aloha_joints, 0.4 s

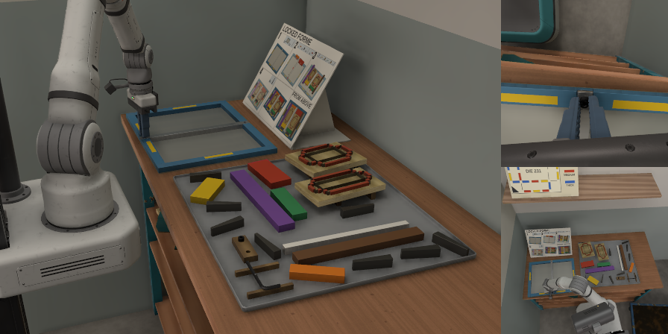R joints -59 29 114 0 38 -128, 303 411 35, -1 -1 -100, -13 99 -1, 10. Torso joints 447. Base. Camera -35 -1199 692, 35 83 -43, 92 -39 -1
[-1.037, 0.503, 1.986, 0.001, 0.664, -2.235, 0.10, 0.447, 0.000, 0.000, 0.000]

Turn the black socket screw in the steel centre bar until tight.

[-1.039, 0.503, 1.986, -0.001, 0.663, -1.343, 0.07, 0.447, 0.000, 0.000, 0.000]
